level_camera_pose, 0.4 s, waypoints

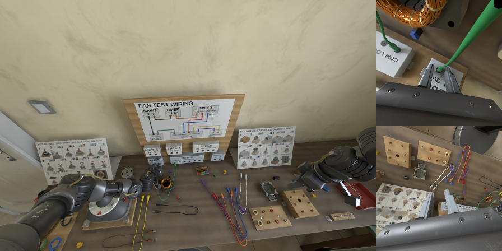R 426 512 223, -11 98 16, -83 0 -55, 28. L -212 802 470, 7 57 82, -96 25 -10, 28. Base. Camera 864, 0 67 75, 100 0 0
R606628306489598516417500445028 L447700368507557582404525490028 B500500500

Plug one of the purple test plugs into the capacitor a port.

R607629306489598516418500443028 L447700367
